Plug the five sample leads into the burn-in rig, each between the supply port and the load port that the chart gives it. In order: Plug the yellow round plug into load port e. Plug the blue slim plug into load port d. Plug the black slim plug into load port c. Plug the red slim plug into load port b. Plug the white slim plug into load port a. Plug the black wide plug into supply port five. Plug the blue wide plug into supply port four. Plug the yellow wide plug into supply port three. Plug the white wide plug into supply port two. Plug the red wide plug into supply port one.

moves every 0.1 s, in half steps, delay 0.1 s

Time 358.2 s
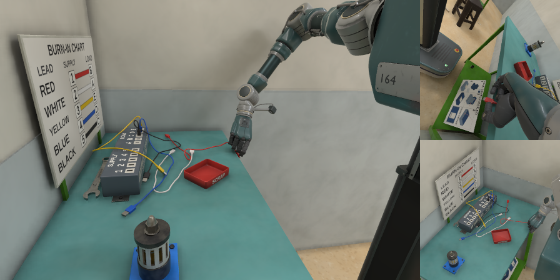C523 R535598452483598509493508401010t518529606i518565607m507543574r490540566l478539560e586481486

R496506499
R496506499
R501498498m499500501
R501498498
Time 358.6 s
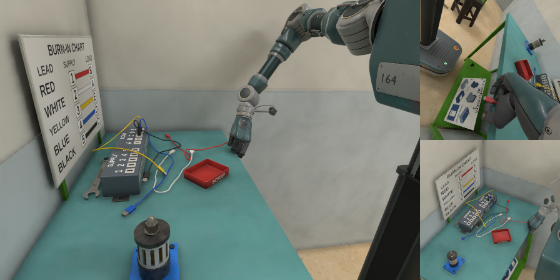C523 R535598452482598510493509401011t518528607i518565608m507543574r490540566l478539560e586482486

hold
hold
hold
hold
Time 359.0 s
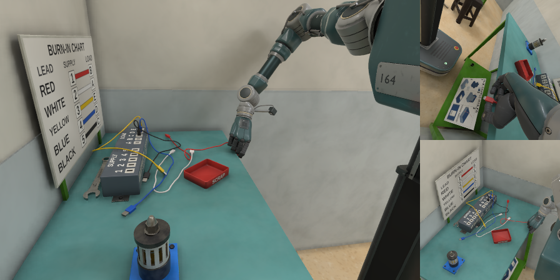C523 R535598452483598510493509401011t517528607i518565608m506543575r490540566l478539560e586482486

R501500498500500503500
R501500498499500510500
R501500498499500520500
R503500500498500530500
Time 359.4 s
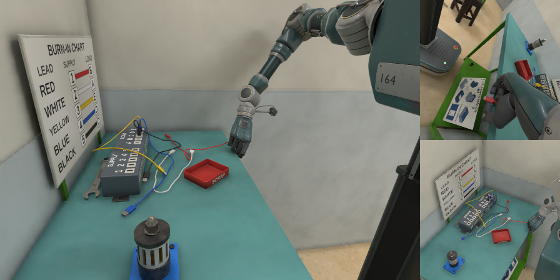C523 R535598452480597510493508401011t517528607i518565608m506543575r490540566l478539560e587481486

R505500504499500533500
R505500504500500528500
R503500500500500521500
R501500496498500512500
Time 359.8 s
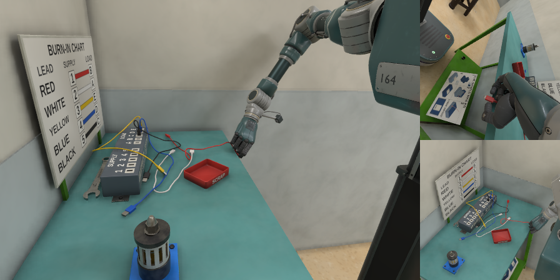C523 R535598453460591508491505401011t517528607i518565608m506543575r490540566l478539560e596484486

R500500497499500504500
hold
hold
R501498498
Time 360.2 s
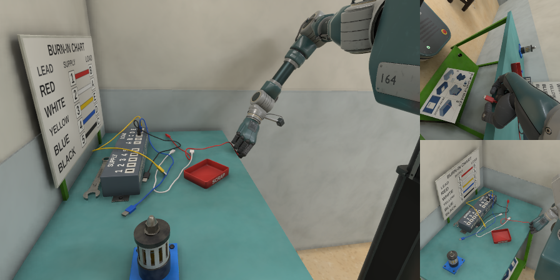C523 R534598452455589508490504401011t517528607i518565608m506543575r490540566l478539560e600486486

hold
hold
hold
hold
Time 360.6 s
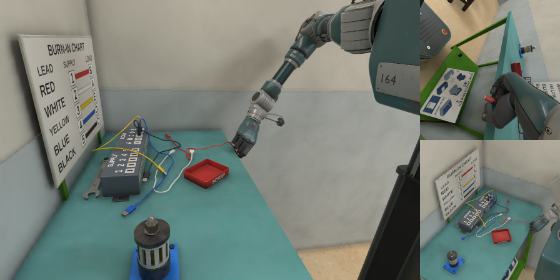C523 R534598452455589508490504401011t517528607i518565608m506543575r490540566l478539560e600486486

hold
R500500497
R497502497502502501500e507510501
R496502499e513514500
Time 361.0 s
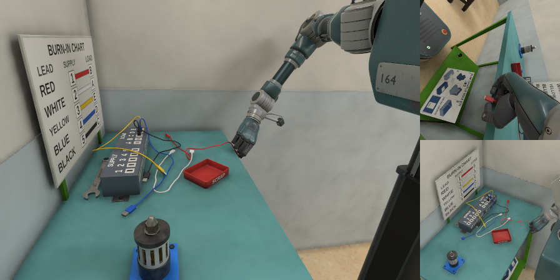C523 R534598452455589508490504401011t517528607i518565608m506543575r490540566l478539560e600486486

R496502499502504501500
R497502497503504503500
R495502496
R497502497500502503500
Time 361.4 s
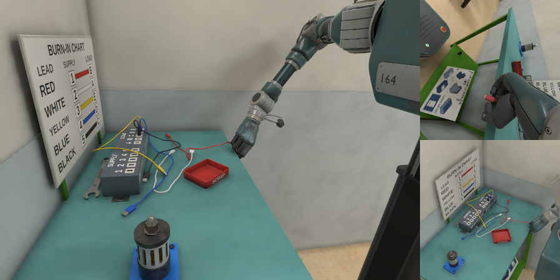C523 R533599452454588510488505401011t517528607i518565608m506543574r490540566l478539560e602489486

R501498498500500500500m501501500
hold
hold
hold
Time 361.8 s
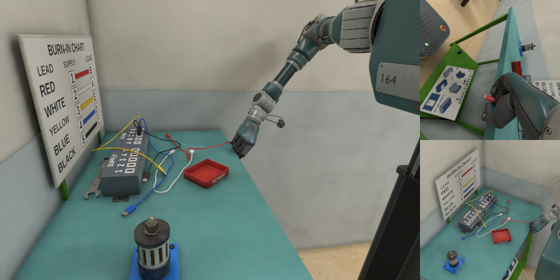C523 R534599452453588510488505401011t517528607i518565608m507544574r490540566l478539560e602489486

hold
Rm499500500
R498500499498502499500t500501499i500499499l501500499
R498500499493506499500t500504498i500496498m500500499r500500499
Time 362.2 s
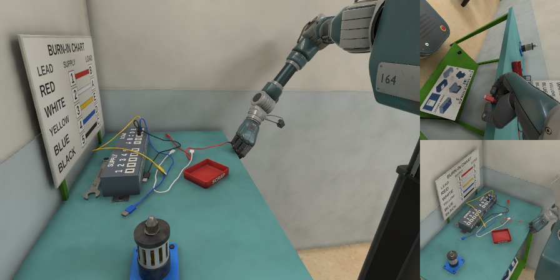C523 R533599452454588510488505401011t517528607i518565608m506544574r490540566l478539560e602489486

R498500499490510499500t501507497i501493497m500500497r500500497l501500497
R496500499490510499500t501509497i502492497m500500497e519522495
R496500499493508499500i501494498m500500497r500500497l501500497
R496500499t499496502i499504502m500500502r500500502l500500502
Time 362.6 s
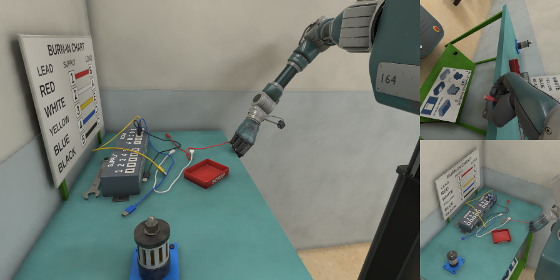C523 R533599452455589507482499402002t518535604i519559605m506544572r490540563l479539558e605491486

Rr500500502l500500502
Ri499506503m500500503l500500503
R500500497m500501504r500500502l500500501
hold
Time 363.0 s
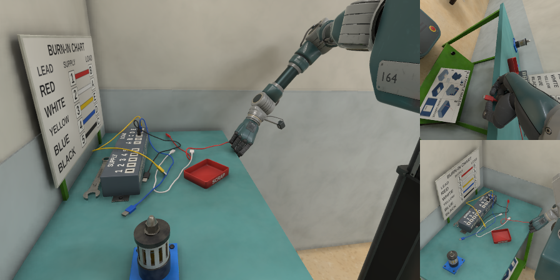C523 R533599452455589507481498402006t517531606i518562607m506543573r490540565l479539559e606492485

Rm500501503
hold
hold
Ri499502500
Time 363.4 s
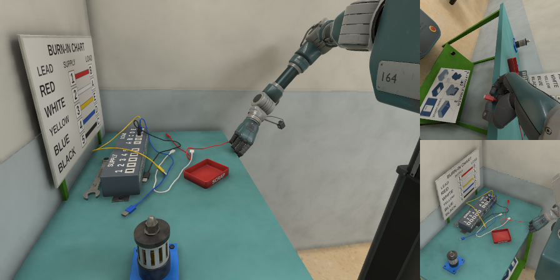C523 R533599452455589507481498402008t517531606i518563608m506544576r490540566l479539560e606492485

Rt501502500i500498500m500500499
Rt500505500i500495500
R497500497m500500498
R496500499t500503500i500495500m500500499e507512498
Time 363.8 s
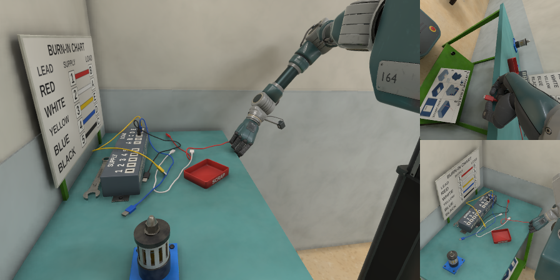C523 R533599452455589507481498402005t518533606i518561608m506544575r490540566l479539560e606492485

Ri500495500
Rt500499499i500498499
Rt501505497i501494496m500500498r500500498l500501498
Rt501510495i502490494m500500497r500500497l501500497e507510498
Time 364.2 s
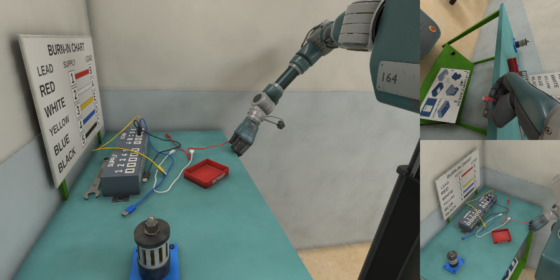C523 R532599452455589507481498402002t517534606i518557608m506544574r490540566l479539560e607493485

Rt501512494i502489494m500500497l501500497
R498500499m500500497r500500497l501500497
Rm500500497r500500497
Rt501511494i502490495m500500497l500500498
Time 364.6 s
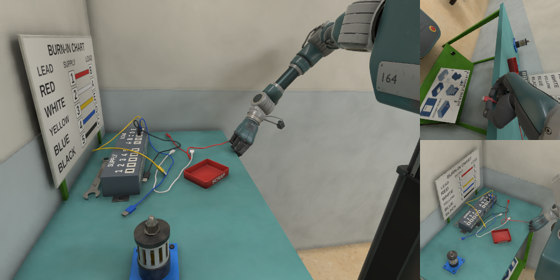C523 R532599452455589507481498402002t517534607i518557608m507544571r491540562l479539556e608494485

Rt501512493i502489494m500500497r500500497l500500498
Rm500500497l500500498
Rm500500497r499500497l500501498
Rm500500497r499501498l500501498
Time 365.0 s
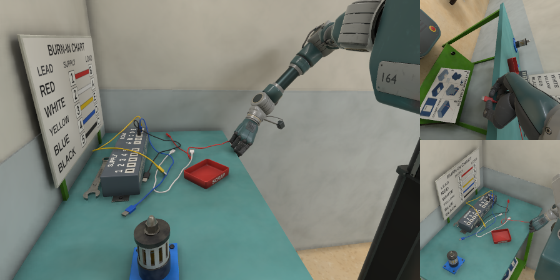C523 R532599452455589507481498402002t517534607i518556608m507544568r491540560l479539554e608494485

hold
Rm500500497r500501499l500501499
hold
R498500499
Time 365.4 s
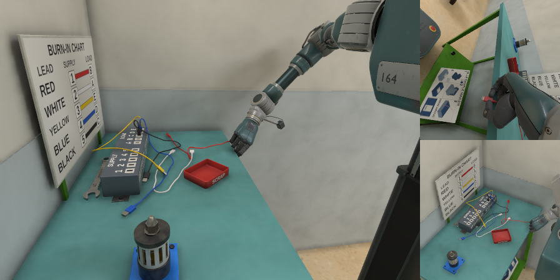C523 R532599452455589507481498402002t517534607i519556608m507544564r490541557l479541552e608494485

Rm500501499r500501499l500501499
hold
hold
Rr500502499
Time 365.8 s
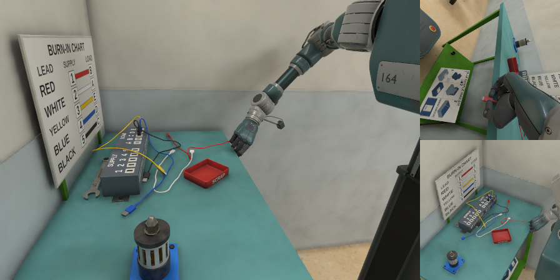C523 R532599452455589507481498402002t517534607i519556608m507545562r490542556l478542551e608494485

hold
hold
hold
hold
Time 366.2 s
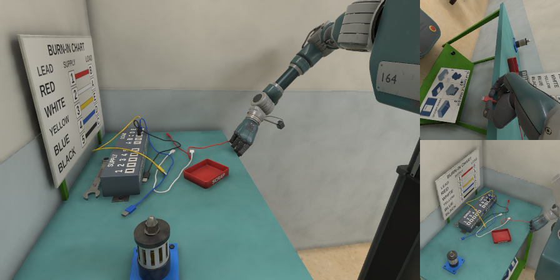C523 R532599452455589507481498402002t517534607i519556608m507545562r490543556l478542551e608494485

hold
hold
hold
hold
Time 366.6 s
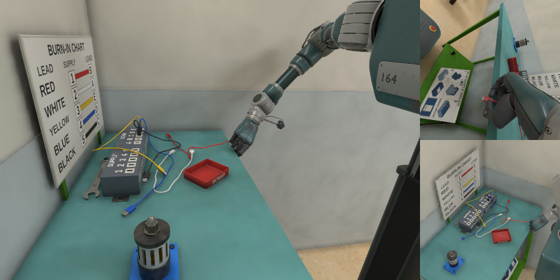C523 R532599452455589507481498402002t517534607i519556608m507545562r490543556l478542551e608494485

hold
R501496498501500496500t502514493i503488493
R504492498502502488500t502515492i503487492
R505490497500502482500t502513493i503488493e478478505
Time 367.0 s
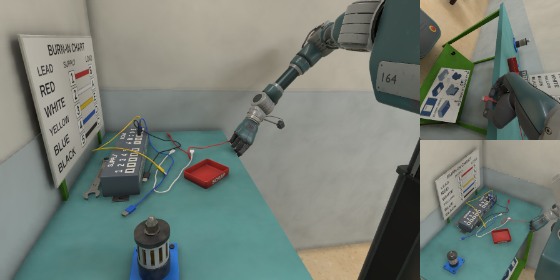C523 R532599452456589507481498402002t517534607i518556608m507545562r490543556l478542551e607493485

R504488495498500480500t501509495i502492496
R503486497495500475500t500508496i501493497
R499484494493502468500
R497482495493502465500i501493496
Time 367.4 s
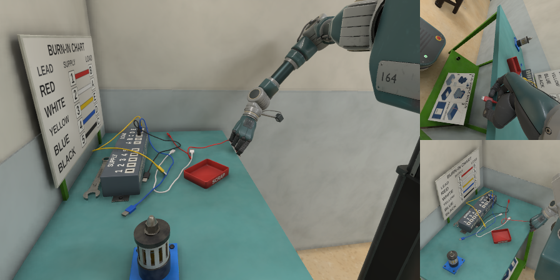C523 R534596452472596506480500402002t518534607i518556608m507545562r490543556l478542551e599487486

R496480492493502465500t501508496
R493478489491506464500
R489478483490510465500
R484478479490512465500
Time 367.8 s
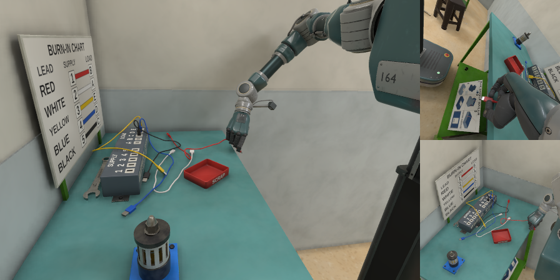C523 R534593451495600501478500402002t517534607i518556609m507545562r490543556l478542550e593485486

R481478476491512467500
R479478466490516468500
R473478454487520471500
R469478440488522474500
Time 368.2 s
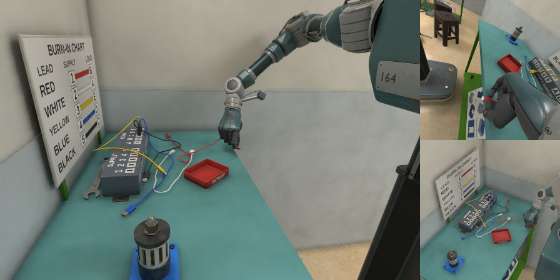C523 R531589446519598494469500405002t517534607i518556608m507545562r490543556l478542550e585487486

R466480435490522478500
R467482433490522481500
R469486435490522484500
R470490436492520488500
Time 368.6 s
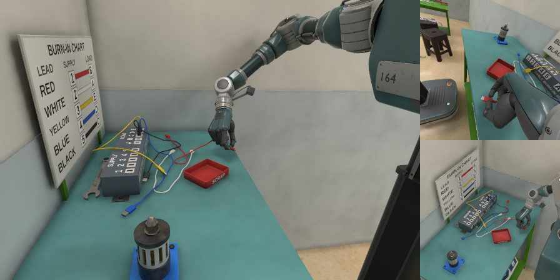C523 R524584432534592481452500412002t518534607i518556608m507545562r490543556l478542550e575491485

R473494439495518491500
R476498438495516493500
R476500441497514495500
R479500451497512497500
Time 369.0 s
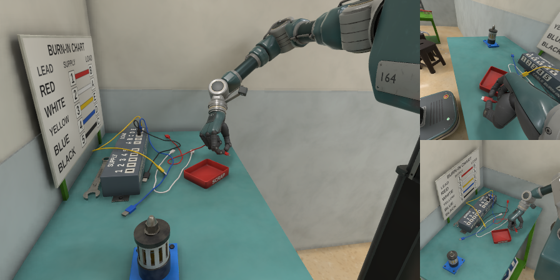C523 R518583420538589474442500418002t518534607i518556608m507545562r490543556l478542550e570493483

R484502463497510497500
R494506479498506499500
R501510493
hold
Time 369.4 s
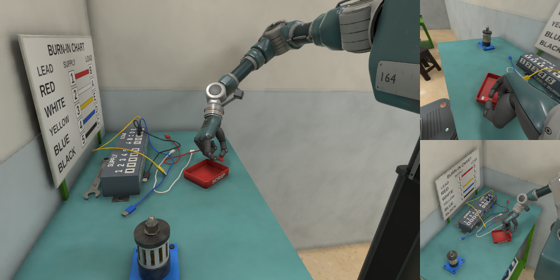C523 R515584412538587470437501422002t518534607i518556608m507545562r490543556l478542551e565495482

R503502497
hold
hold
R503502500
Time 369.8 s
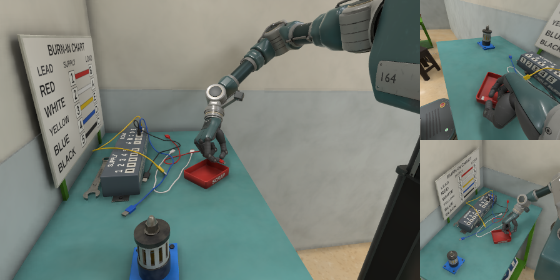C523 R515585412538587470437500422002t518534607i518556608m507545562r490543556l478542551e565495482

R503504500
R503506500
R501506498t500507496
R501506498i501494497
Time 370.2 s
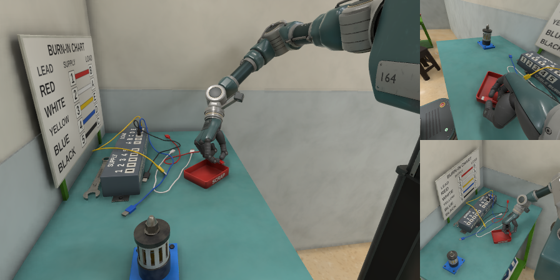C523 R515586412538588470437500422002t518534607i518556608m507545562r490543556l478542551e564496482

hold
R503502497
R503504497
hold
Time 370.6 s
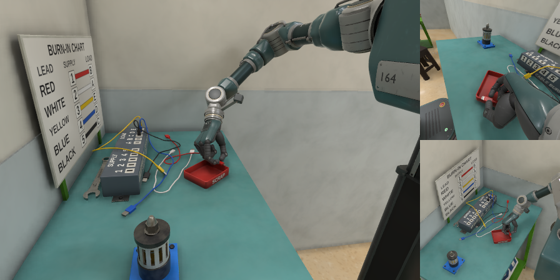C523 R515587412538587470437500422002t518534607i518556608m507545562r490543556l478542551e564496481

R503506500t501509496i502492496
Rt501510496i502491495
Rt501511495i502490494
Rt500512495i501489494
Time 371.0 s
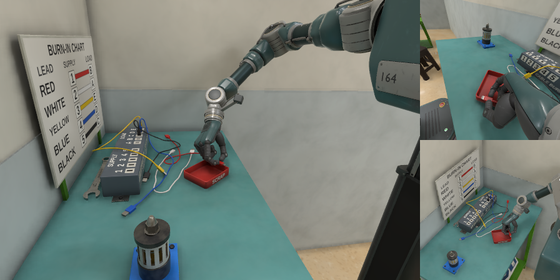C523 R515587412538587470437500423002t518534607i519556608m507545562r490543556l478542550e564496481

Rt500513494i501488493
hold
R504504498i501488493
Ri495490494
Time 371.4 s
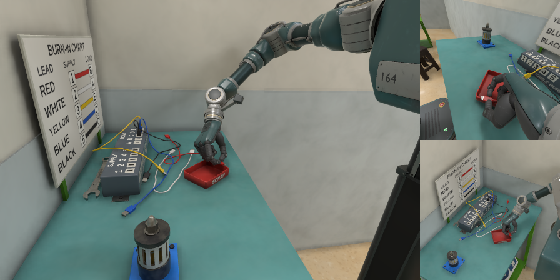C523 R515588412538587470437500422001t517534607i526555608m507545562r490543556l478542551e564496481

hold
hold
R503502500i502488492
Rt503511495i502490494
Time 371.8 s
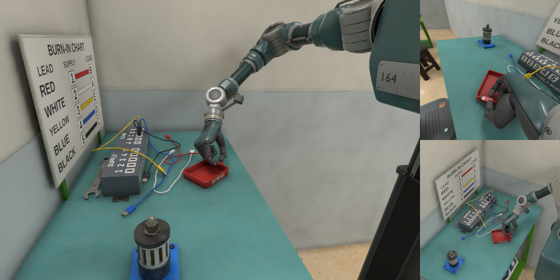C523 R515587412538587470437500422002t515534607i518556609m507545562r490543556l478542550e564496481

R504504498t503509495i502491494
Rt503508496i502492495
R505504497t502508497i501493496
R507506495t501507498i500493496
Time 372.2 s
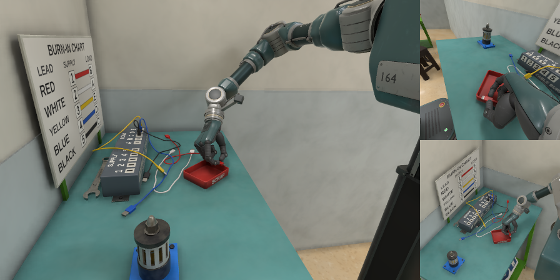C523 R515587412538588470437500423002t517534606i520557609m507545562r490543556l478542550e564496481

Rt501506498
Ri500494497
R507506498
Rm500500501l500500501
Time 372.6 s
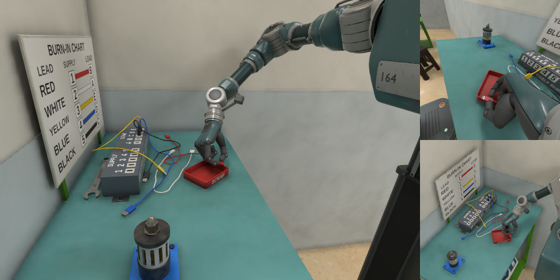C523 R515587412538588470437500422002t517534607i518557608m507545562r490543556l478542550e564496481

Rt500506498r499500501
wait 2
Rm500499501
Rt500505498i501495498
R504506498m500499501r500499501l501499501
Rt499505498m500500502
R507508498r500499502l501499502
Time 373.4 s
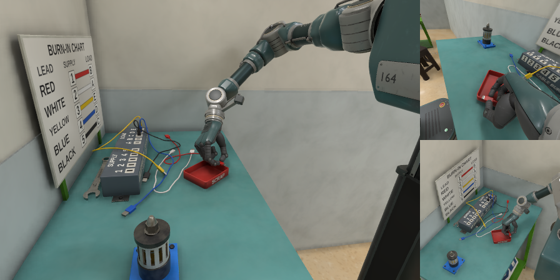C523 R515588412538587470437500422002t517534606i519557609m507544564r490542557l478541552e564496481

Rt499504499m500500502
R505508497i501496498
Rm500500501r500500501
Rm500500501
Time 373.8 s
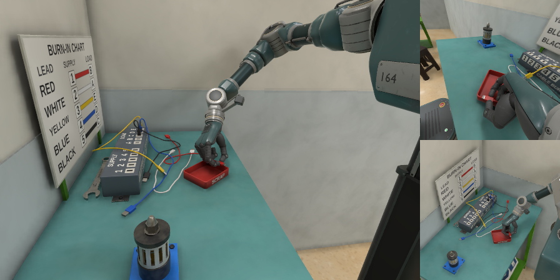C523 R515588411538588470437500422002t517534606i519557608m507544566r490542559l478541554e563496481

Rl500500501
Ri500496499
Rm500500501
Rr500499501
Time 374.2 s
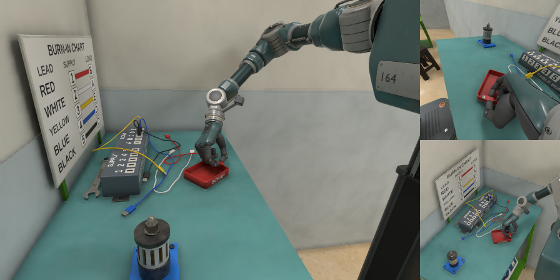C523 R515588411538588470437500422002t517534606i519557608m507544567r490542560l478541554e563497481

Rt501504499
hold
hold
R504506498
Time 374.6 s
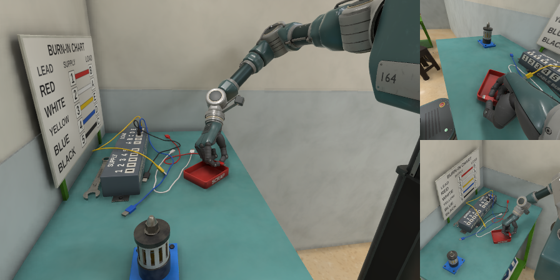C523 R515588411538588470437500422002t517534606i519557608m507544568r490541560l478541555e563497481

hold
hold
R507506498
hold
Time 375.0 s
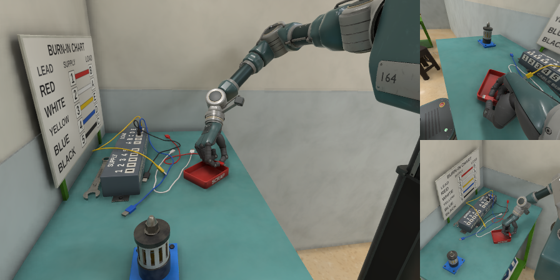C523 R515589411538588470437500422001t518534606i519557608m507544568r490541560l478541555e563497481

hold
R504504498
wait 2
R505502497t500507497i501493496
R505500497t501513494i502488493r500501499
R504500498t502517491i503484490m500500498r500501498l501500499
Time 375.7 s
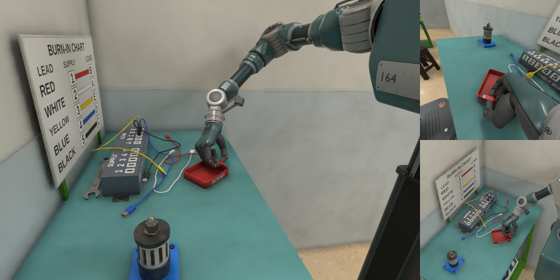C523 R515589411538588470437500422001t517534606i518556608m507544568r490541560l478541555e563497481

R504498498m500500497r500501497l501501498
hold
Rm500500497r500501498l500501498
R501496498t502513494i501488493m500501498r500501498l500500498
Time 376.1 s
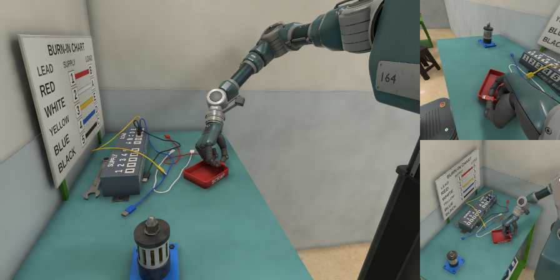C523 R516589411538587470437500422001t517535606i520556608m507544565r490542558l479542553e563497481

R501492498t502508497i501492496m500501498
R501488498l500500499
R503486500
R504482498
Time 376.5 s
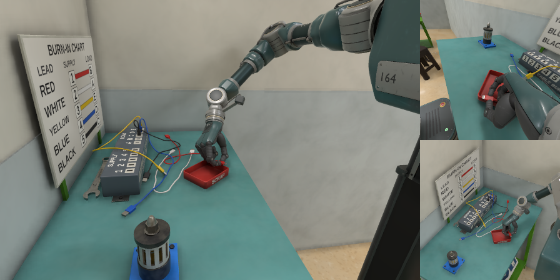C523 R516588411538588470437500422001t517535607i520557609m507545563r490543556l478542551e564496481

R503482497
R503488497
R501494498
hold
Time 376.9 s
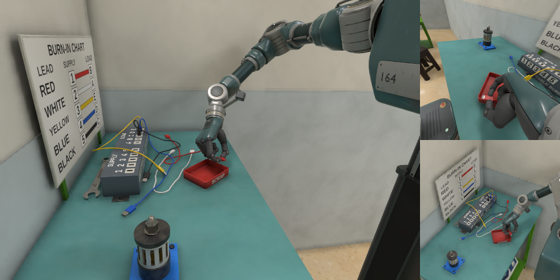C523 R516585411538588470437500422001t517534607i520557609m507545563r490543556l478542551e566495482

hold
R501494498
R503488497t501509496i500491495
R503482497
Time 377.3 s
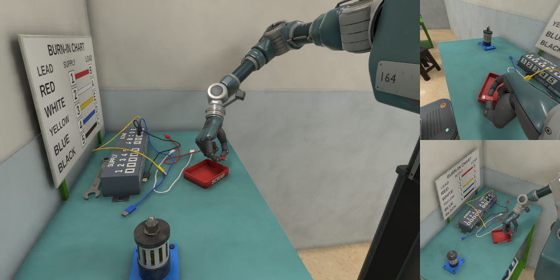C523 R516583411538587470437500422001t517535607i520557609m507545563r490543556l478542551e566495482

R503476500
R501456498502502504500
R498436499505502507500
R487424503513506516500
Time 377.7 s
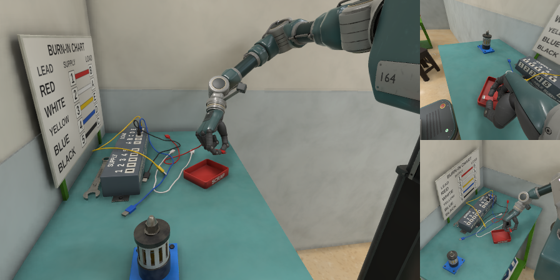C523 R515575412535589471436500423001t517535607i519557609m507545563r490543556l478542551e571492484

R475424508519510524500t502510495i501490494
R461436512522512526500t502512494i501488493
R454450514524512525500t502511495i502489494
R449464515524512525500t502509496i501491495
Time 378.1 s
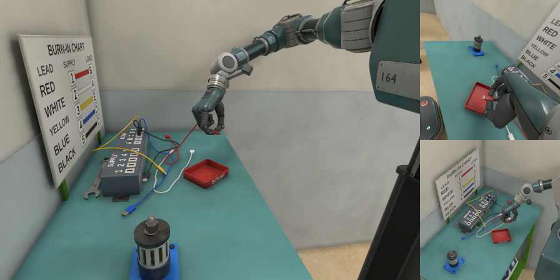C523 R508563414519596481431499428001t517535606i521556609m507545563r490543556l478542551e577489485

R445476516525512526500
R445488516526512525500
R442494517528512526500t502510495i500490494
R442496517529512524500t502512494i501489493
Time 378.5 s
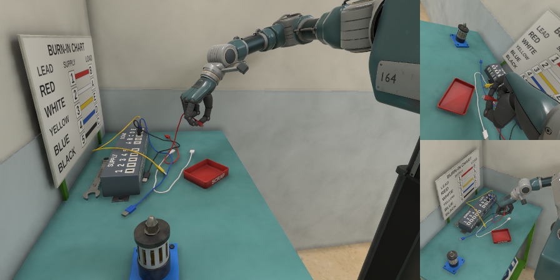C523 R495559419500600498425499434001t517534607i520556609m507545563r490543556l478542551e575489485

R441498518528512523500t502514493i502487492
R441498518528512523500t502515492i502486491
R439500520529514524500t503517491i503484490
R439500517530514523500t503518489i504483488
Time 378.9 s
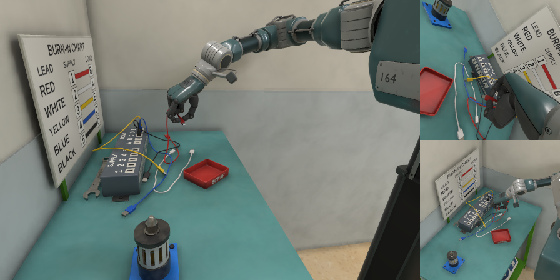C523 R481559424484597519420498441001t517535606i519556609m507545563r490543556l478542551e568491483

R439500517532512521500e449506483
R441498518532512521500e450508479
R441498518532514521500t503518490i504483489
R443504518531514518500
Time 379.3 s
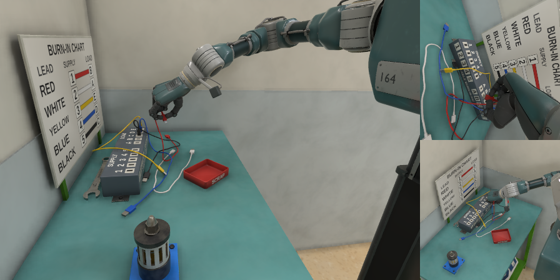C523 R466558430471585544414497449001t517535606i519556608m507545563r490543556l478542551e555494478

R442504517531514518500
R445508516531512518500
R447516516533512517500
R453526516534514515500
